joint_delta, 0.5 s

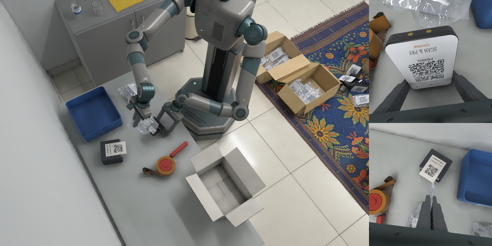R joints 86 3 -79 60 -120 90 71, 810 0 224, 35 -11 -93, -29 -96 0, 2. L joints 41 23 -61 106 -164 81 53, 671 61 20, 61 -12 -78, -19 -98 0, 96. Torso joints 795. Base. Camera 1224 595 1624, -37 -25 -89, -61 79 4

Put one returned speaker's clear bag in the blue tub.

R534486506433505476418498 L500500500500499500500484 B500500500
